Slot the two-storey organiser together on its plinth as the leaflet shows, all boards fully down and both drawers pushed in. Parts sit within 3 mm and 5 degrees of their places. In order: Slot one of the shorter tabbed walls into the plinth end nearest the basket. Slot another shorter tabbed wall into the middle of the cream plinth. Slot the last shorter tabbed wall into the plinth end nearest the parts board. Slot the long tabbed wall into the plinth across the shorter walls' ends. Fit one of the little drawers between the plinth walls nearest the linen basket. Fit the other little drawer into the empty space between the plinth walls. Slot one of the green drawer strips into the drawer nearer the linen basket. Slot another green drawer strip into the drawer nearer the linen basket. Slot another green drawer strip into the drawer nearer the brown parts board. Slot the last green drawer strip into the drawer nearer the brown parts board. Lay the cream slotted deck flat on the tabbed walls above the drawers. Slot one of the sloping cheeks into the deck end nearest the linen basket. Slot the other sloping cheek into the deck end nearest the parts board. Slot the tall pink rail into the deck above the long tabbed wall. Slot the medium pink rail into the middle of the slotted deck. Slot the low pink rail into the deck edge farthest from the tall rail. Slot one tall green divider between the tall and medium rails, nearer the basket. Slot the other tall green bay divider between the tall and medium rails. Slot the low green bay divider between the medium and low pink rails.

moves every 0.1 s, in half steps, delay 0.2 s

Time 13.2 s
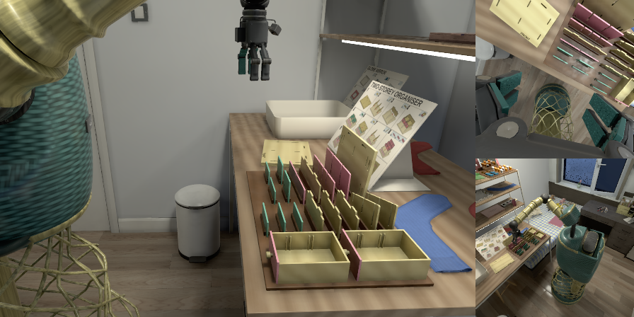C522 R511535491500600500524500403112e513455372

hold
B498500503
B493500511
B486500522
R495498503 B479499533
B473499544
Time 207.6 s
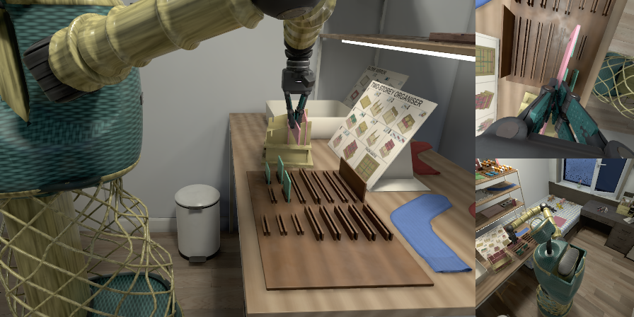C522 R542566493500600499400500503003e516484375

R483496610502504501500
R483500610502504501500
R483500610501504498500
R483502610501506498500
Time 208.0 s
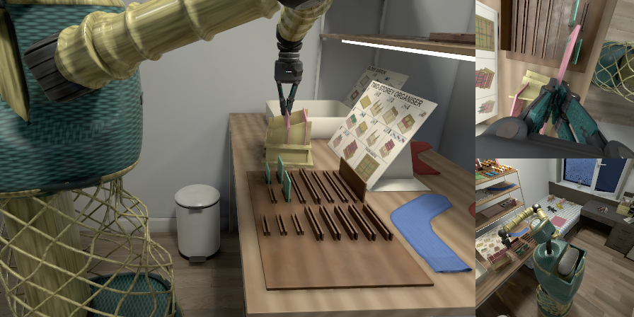C522 R539563517499600499400499507003e525480398

R483504610501506498500
R484506605503506500500e515508599
R488512588503504500500e511514581
R491520565e507514565
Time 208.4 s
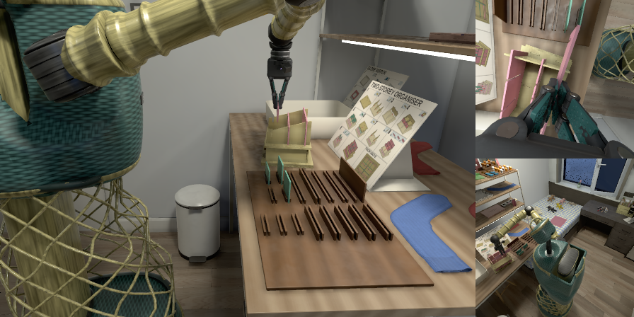C522 R535564544499600499401500512003e531479427

R495526535e505514535
R497530510e506516512
R501530498
R501528498
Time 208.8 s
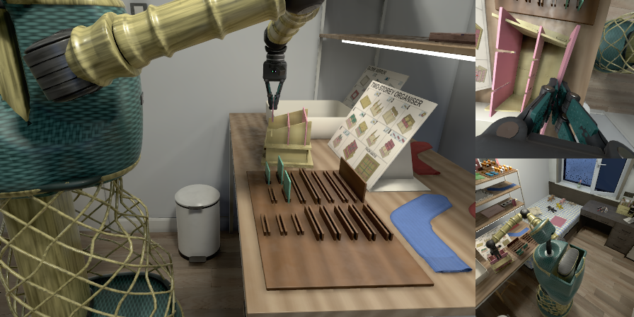C522 R533569553500600499401500512003e532481436

R500516500
hold
hold
hold
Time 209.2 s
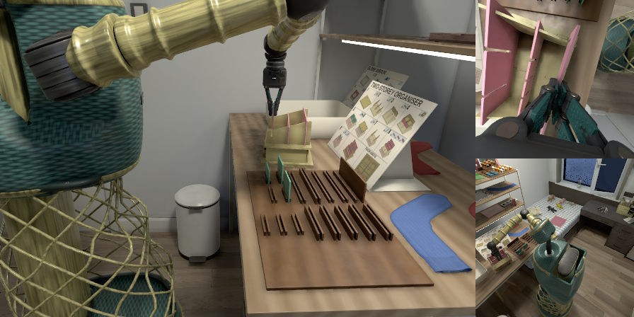C522 R534573553500600499401500512003e533484437

hold
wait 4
R498504499500502500500
R498510499
R500514500
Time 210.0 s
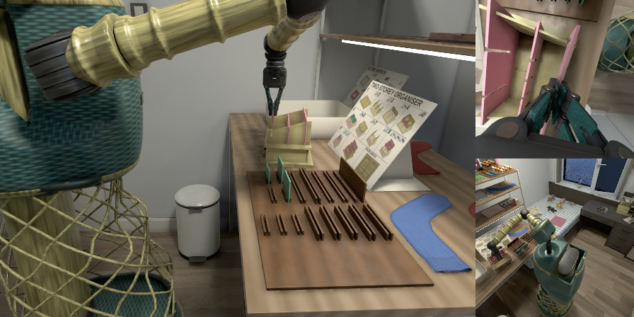C522 R534573553500600500401500512003e533484437

R500514500
R500518500
R500522500
R500528500
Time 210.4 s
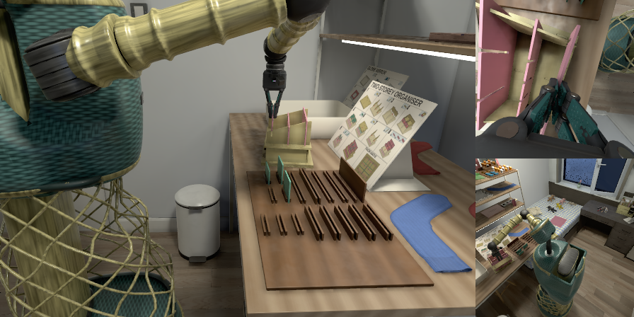C522 R534576553500600499401500513003e533485437

R499532502
R499532502
R500530500
R498524499
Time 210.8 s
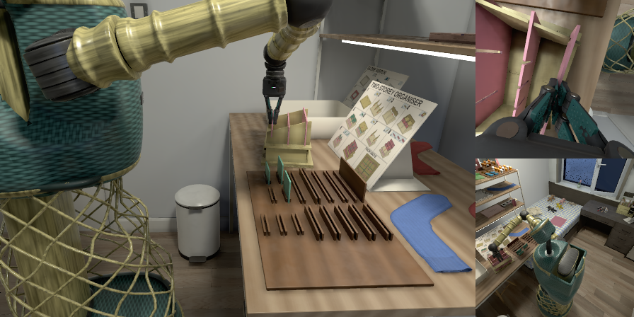C522 R533582553500600499401500513003e534488438

R498516499
R500508500
hold
hold
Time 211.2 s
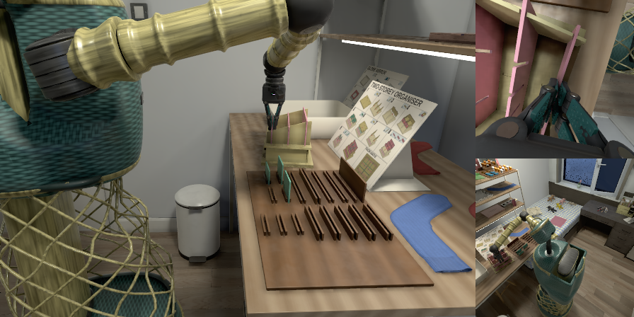C522 R533588553500600499401500513003e535490439

R500500500
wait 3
R500500500500500500516
hold
hold
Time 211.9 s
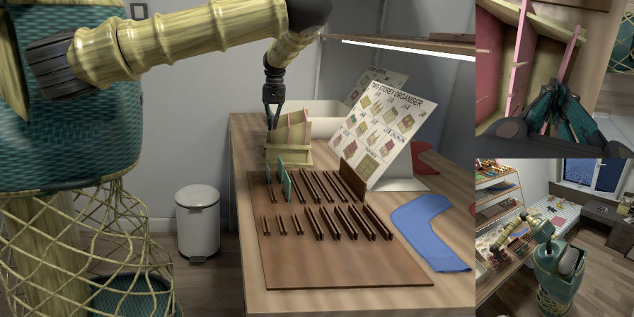C522 R533588553500600499401500513003e535490439

hold
R499492502
R499478502
R499462494
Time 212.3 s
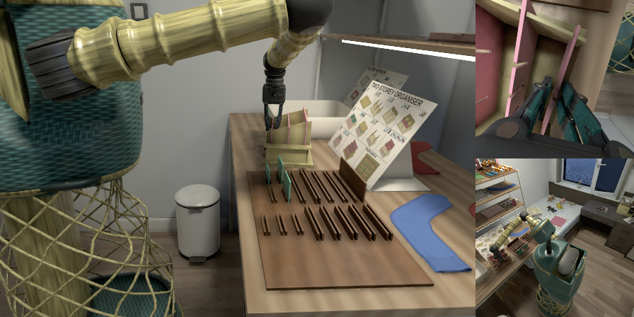C522 R534588553500600499401500513022e535490439

R500454482
R500454459500498500500
R502466427500494500500
R503478404500492500500
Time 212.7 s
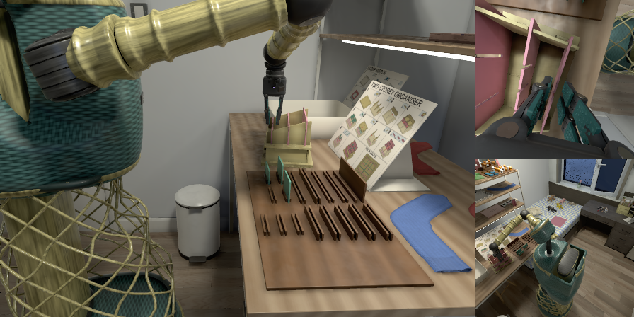C522 R533579550500600500401500513022e534486436

R503486394499492502500
R502492393499492502500
R502498396499494502500e479504396
R503500394497494500500e475506397
